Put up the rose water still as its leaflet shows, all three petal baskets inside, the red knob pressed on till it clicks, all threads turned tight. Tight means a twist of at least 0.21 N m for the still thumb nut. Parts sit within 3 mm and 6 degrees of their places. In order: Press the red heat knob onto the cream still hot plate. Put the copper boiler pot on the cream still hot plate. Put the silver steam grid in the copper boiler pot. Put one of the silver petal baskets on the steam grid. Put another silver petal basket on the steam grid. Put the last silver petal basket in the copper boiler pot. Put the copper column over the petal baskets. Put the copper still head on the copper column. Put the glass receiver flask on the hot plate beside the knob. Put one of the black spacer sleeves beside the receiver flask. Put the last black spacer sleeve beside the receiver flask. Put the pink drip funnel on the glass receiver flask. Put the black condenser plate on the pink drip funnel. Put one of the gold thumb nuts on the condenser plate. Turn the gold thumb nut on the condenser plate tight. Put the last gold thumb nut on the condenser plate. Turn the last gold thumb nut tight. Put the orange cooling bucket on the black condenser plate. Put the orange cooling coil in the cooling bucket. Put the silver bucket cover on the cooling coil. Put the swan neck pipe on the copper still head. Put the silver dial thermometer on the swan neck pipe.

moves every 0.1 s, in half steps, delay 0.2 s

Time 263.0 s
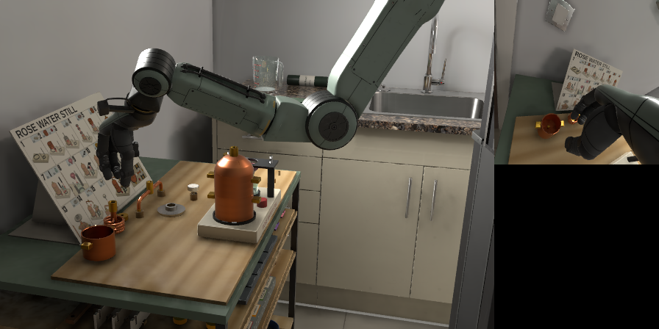C520 R434606549497600498443500582036t519528649i531584650m509585650r487548579e539574535

B500500460
R499500498 B500500465
B500500470
B500500475
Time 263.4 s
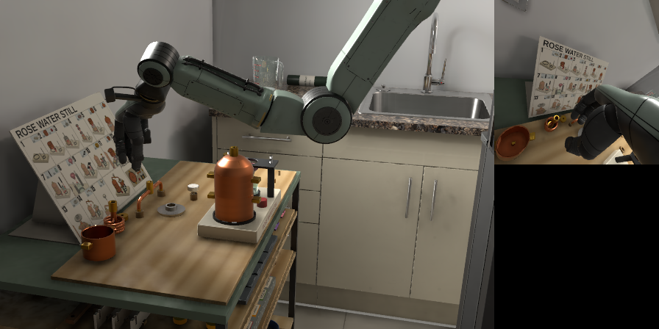C520 R437606572496600498454500589036t519528649i531584650m509585650r487548579e539574545

B500500481
B500500487
R500500496 B500500493
hold
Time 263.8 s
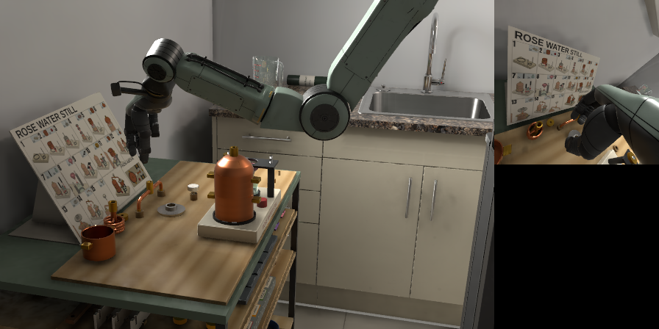C520 R439607583496600498460500592036t519528649i531584650m509585650r487548579e539574550

hold
hold
R494512502500498500500t500496500i500503500m500503500
R488528507500496500500i500504500
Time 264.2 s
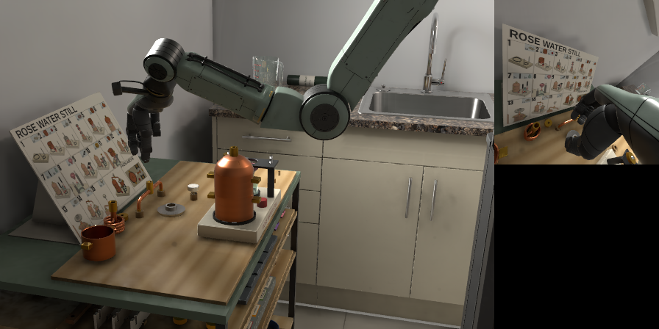C520 R440607585496600498462500592036t519528649i531584650m509585650r487548579e539574551

R481546512499492503500
R474562515499490503500
R467578520499486503500
R463588521499484503500
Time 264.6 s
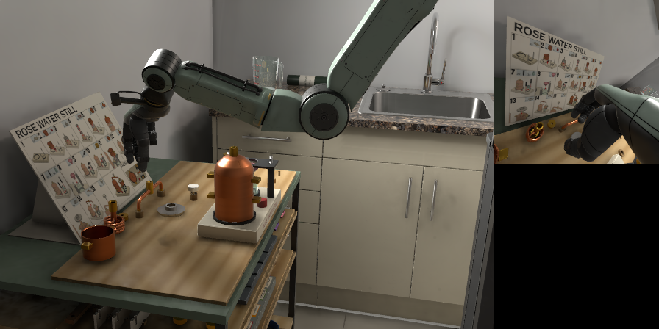C520 R436614587496600498457500590043t519525649i531588650m509587650r487548579e539574551

R465586521500486504500
R469578519500488504500
R474562515500488504500
R479548513499490503500
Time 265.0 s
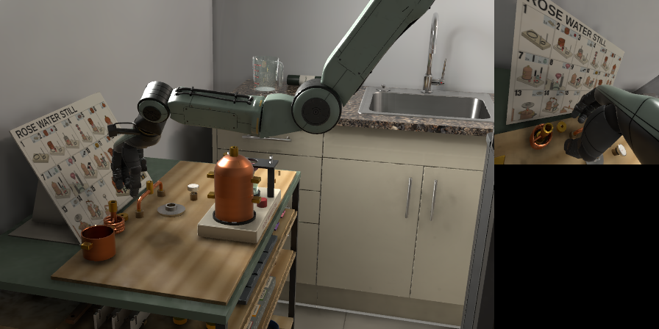C520 R429633591495600496448501585044t519524649i531588650m509588650r487548579e536572554

R485534510
R491522506501498502500
R496514502
R500510500501498502500
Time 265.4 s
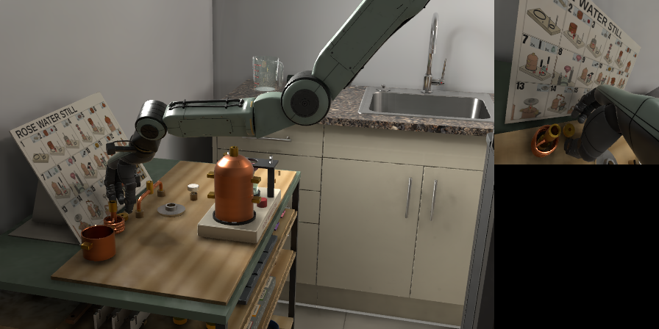C520 R424643593495600495443501582044t519524649i531588650m509588650r487548579e531568557

R500508500
hold
hold
R500500500
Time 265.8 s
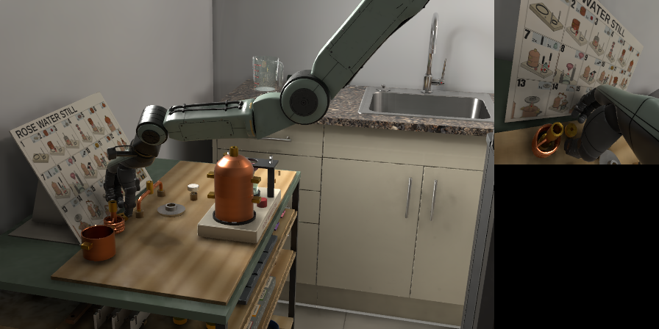C520 R424645594494600496442500582044t519524649i531588650m509588650r487548579e531568557

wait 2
R498508505
R496516510
R495522509
R498522505
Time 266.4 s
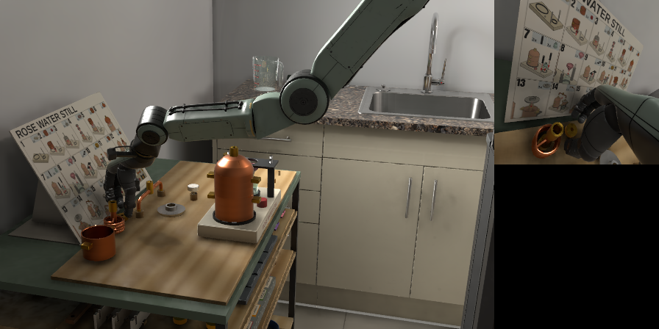C520 R424645594494600496442500582044t519524649i531588650m509588650r487548579e530567557

R501518502
R502514499
R500506500
hold
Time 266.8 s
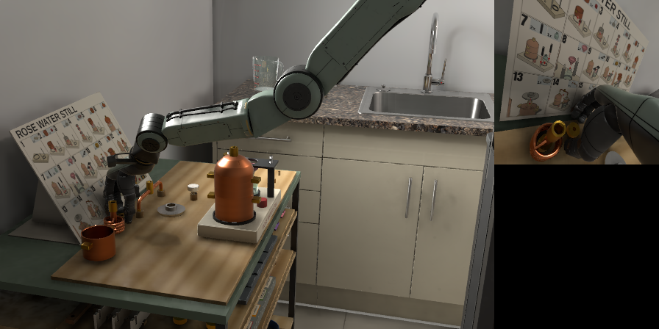C520 R423650595494600496442500582044t519524649i531588650m509588650r487548579e527565559

hold
R501502502t500503500i500499500m500498500
Rt500506500i500496500m500495500
hold
Rt500505500i500496500m499495500
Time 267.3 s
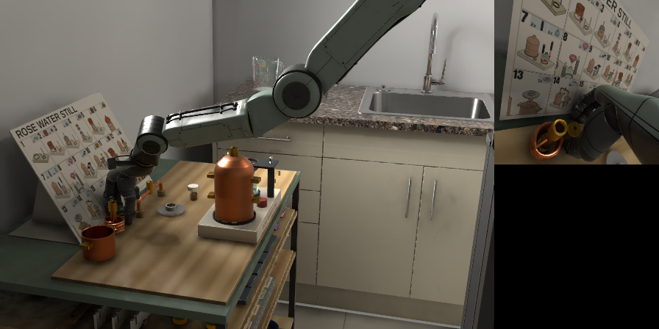C520 R423651595494600496442500582044t519524649i531588650m509587650r487548579e527565559

Rt500504500i500496500m499495500
Rt500504500i500496500m500495500
R501502497t500504500i500496500m500495500
Rt500504500i500496500m500494500
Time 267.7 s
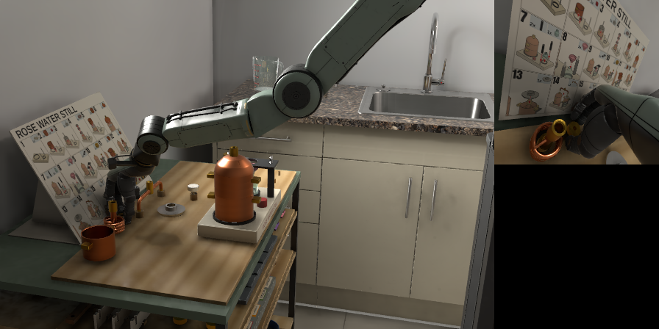C520 R423651596494600496442500582032t519531649i531583650m508583650r487548579e527565559

R499502498t500504500i500496500m500494500
Rt500504500i500496500m500494500
Rt500499500i500496500m500499499
Rt500502499i499500500m500498499
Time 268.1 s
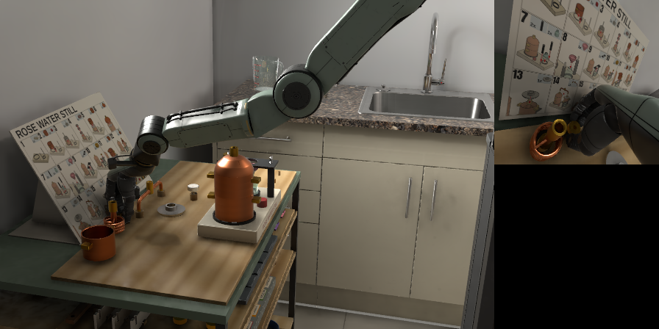C520 R423651595494600496442500582024t519535649i531578650m508578650r487548579e527565559

Rt501508498i499498499m500495498r500500499
Rt501515496i499496498m499493497r500500496
Rt501517495i499493498m499491497
Rt501515496r500500496
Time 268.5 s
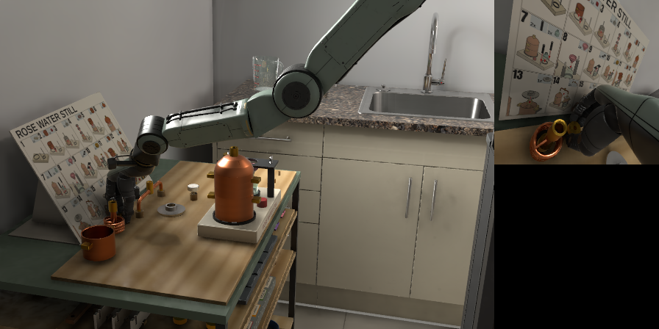C520 R423651595494600496442500582023t520535649i531577650m508578650r487548579e527565559

Rr500500497
Rr500500497
Rr500501497
R501498502r500501497
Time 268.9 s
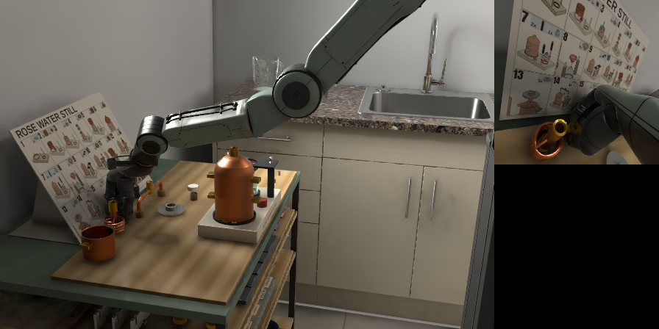C520 R423651595494600496442500582020t520537648i531576650m508577650r487548574e527565559

R503486501
R503470501r500501497
R507448501
R514432503500496500500
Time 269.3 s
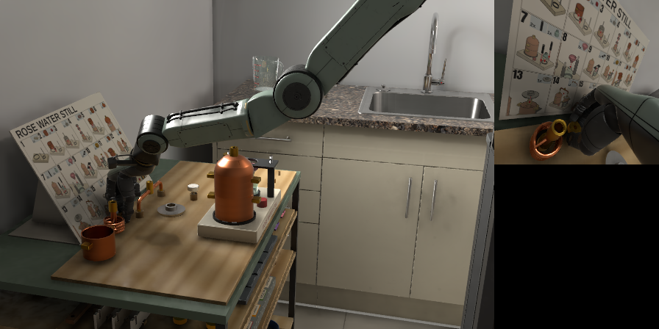C520 R423650595494600496442500582020t520537648i531576650m508577650r487549571e528565559

R526428505500492500500r500501498
R538430508500492500500
R546434512499490498500
R557438512499486498500
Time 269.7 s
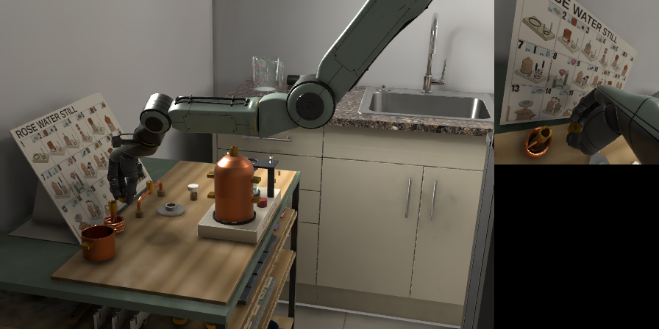C520 R426639596494600496441500581020t520537648i531576650m508577650r487550569e536571558

R568442513500482500500
R580446517500480500500
R592450519499478498500
R599456520499476498500
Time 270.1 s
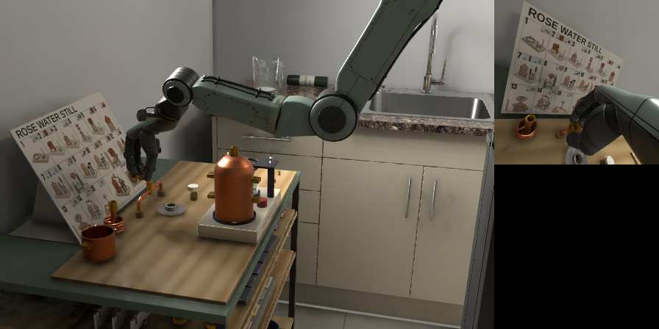C520 R439623598494600495432499574020t520537648i531576650m508577650r487551567e548578558

R604464523499474498500
R604470523499474498500
R606476522499474498500
R609482523499474498500t500514496r500501500
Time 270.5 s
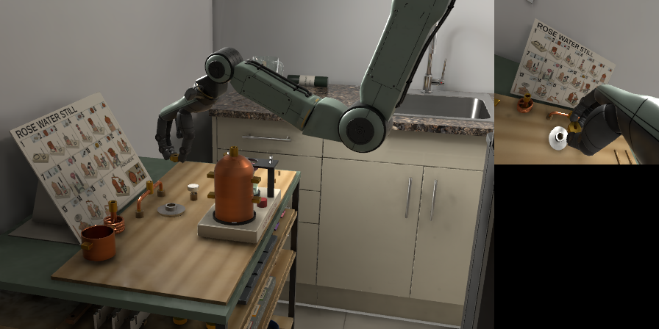C520 R460613603495600495420499560020t520537648i531576650m508577650r487551567e564583557

R609486523499474498500
R609488523499474498500
R607492524499474498500
R600500524499474498500
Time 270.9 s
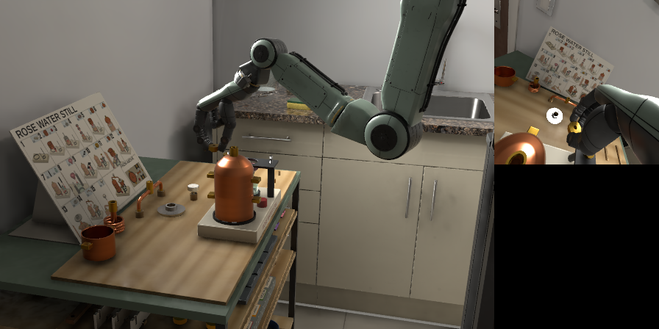C520 R484608607496600494410499544020t519537648i531576650m508577650r487552567e578586554

R593504521499476498500
R578506516499482498500
R562510514499486498500
R541512509501490497500
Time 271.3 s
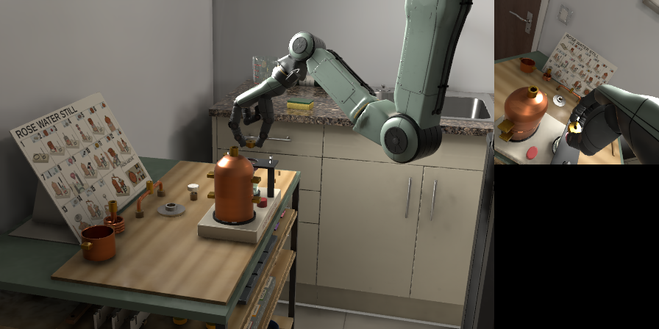C520 R506608612497600493403499526020t519537648i531576650m508577650r487552567e585587550

R524512505501494497500
R512512504
R503512503
R500508500
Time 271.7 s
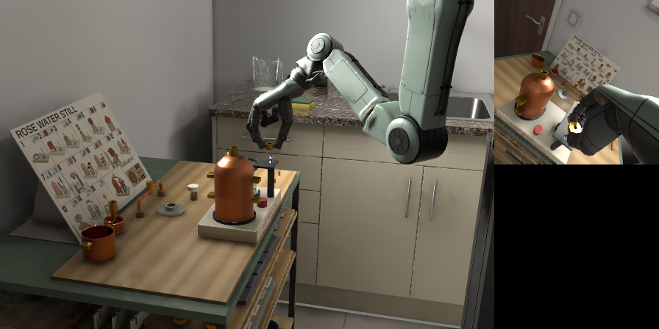C520 R515610614498600493402499518020t519537648i531576650m508577650r487552567e587587549

R500504500
R500502500
hold
hold
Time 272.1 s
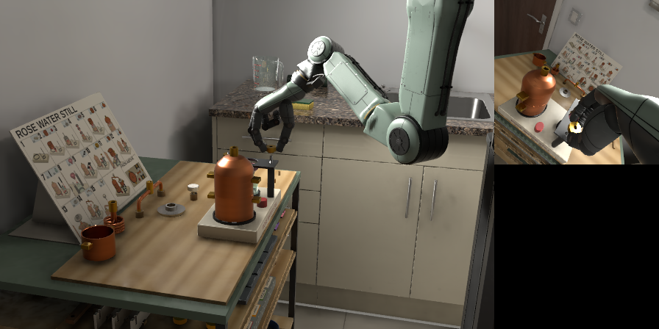C520 R516612614498600493402500518020t519537648i531576650m508577650r487552567e588587548

R500502500
R502504499
R501508497
R501508497503498501500
R502508499
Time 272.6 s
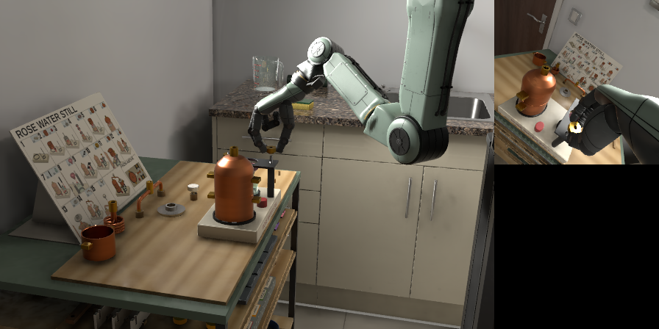C520 R516612614498600493402500518020t519537648i531576650m508577650r487552567e588587548

R500506500500500500500
R500506500
R500506500
R500508500
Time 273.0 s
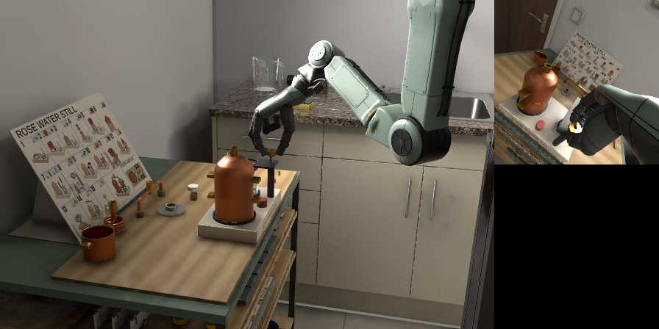C520 R517614614498600494401499517020t519537648i531576650m508577650r487552567e588587547

R500508500
R500508500
R500510500
R500510500
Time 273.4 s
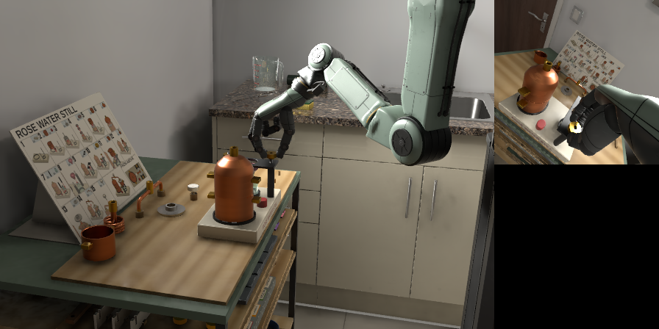C520 R517616614498600494401499517020t519537648i531576650m508577650r487552567e589587546

R500508500
R500506500
hold
hold
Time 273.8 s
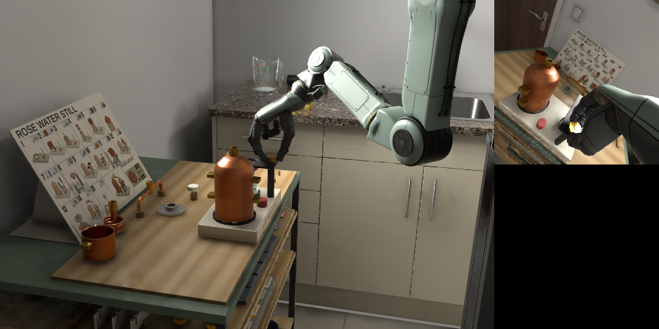C520 R517618614498600494401499517020t519537648i531576650m508577650r487552567e589587546

R499502498500516500500
R499502498500534500500
R501502497500546500500t501513497m500493498
R502502499500556500500
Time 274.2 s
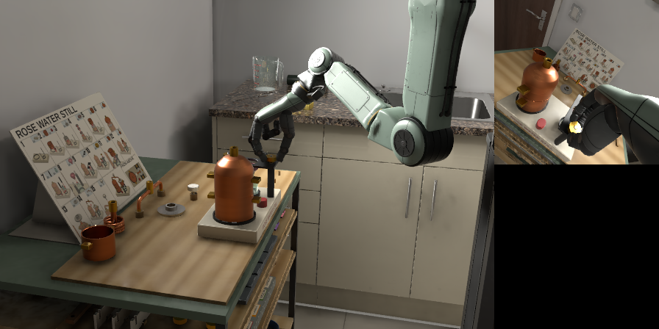C520 R516618614498600494402499522020t518537648i530575649m508577650r487552567e590587545

R500504500500560500500t502512497
R499504498502560499500t502511497i499495499m500493498
R501502497502558499500t502511497i499496499m500494498
R500504500500556500500t502510498
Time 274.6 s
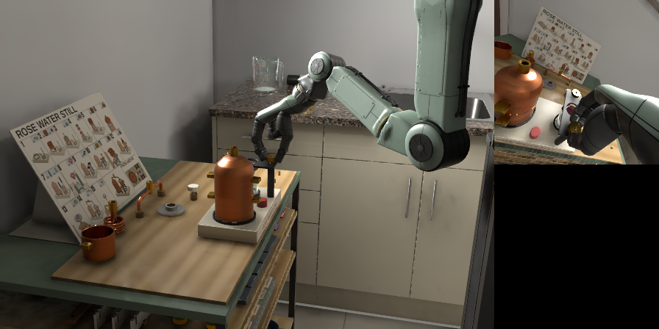C520 R516618614496600495415499553020t518537649i531575649m508577650r487552567e595586537

R500504500500554500500t502509498m500494498
R499502498500556500500i500497499
R499504498500558500500
R499504498499560498500t501509498
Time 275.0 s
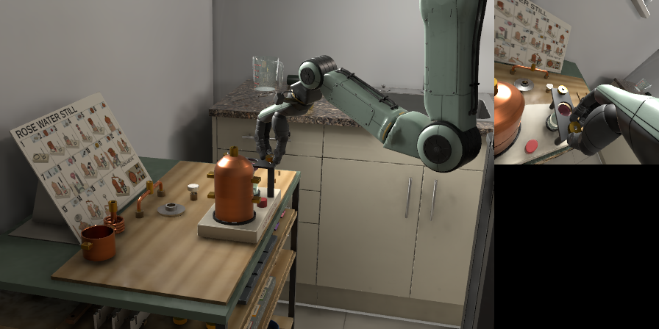C520 R516618614494600498449499586020t518536649i530575650m508577650r487552567e600586536

R499502498499562498500m500495498
R497504499499566498500
R497504499499572498500t502509498
R497502499499572498500t501506498i499498499m500496499
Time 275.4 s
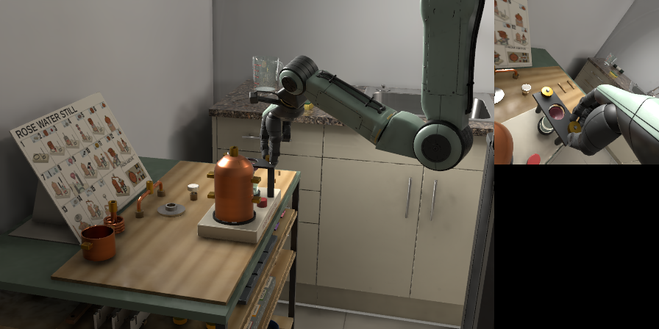C520 R516618613493600500492499600021t518536649i531576649m508577650r487552567e597587541

R497502499499560498500t501502500i500499500m500499500
R497502499499542498500t500499500i500501500m500500501
R500502500500522500500m500501500
Rt501499500i500501500
